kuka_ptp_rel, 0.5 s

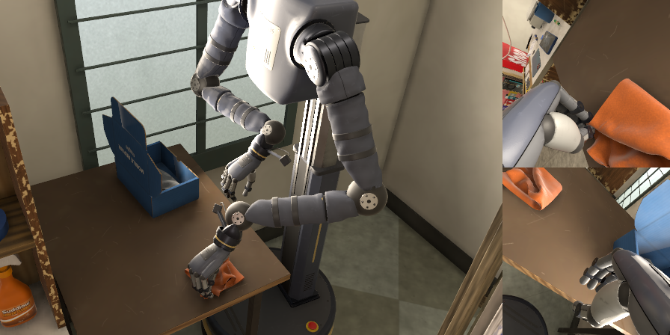R joints 20 14 -110 108 -23 -99 100, 178 27 60, 2 -4 -100, 99 12 2, 26, tips 15 26 124, 21 67 125, 4 68 125, -12 67 122, -28 70 109. L joints -13 33 -24 102 -9 -53 41, 393 299 25, -3 21 -98, -100 -4 2, 0, tips 14 -41 122, 22 -48 125, 4 -44 124, -12 -47 122, -28 -49 109. Torso joints 889. Base. Camera 711 1093 1086, -37 -70 -61, -90 42 7

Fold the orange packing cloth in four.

R: GRIP(26.1)
L: GRIP(33.1)
L: SET_thumb({thumb_x -3.0, thumb_y 41.3, thumb_z 12.7})
L: SET_index({index_x 3.2, index_y -40.6, index_z 7.3})
L: SET_middle({middle_x -0.4, middle_y -30.0, middle_z 5.0})
L: SET_ring({ring_x -1.0, ring_y -18.5, ring_z 0.0})
L: SET_little({little_x -0.6, little_y -19.1, little_z 0.3})
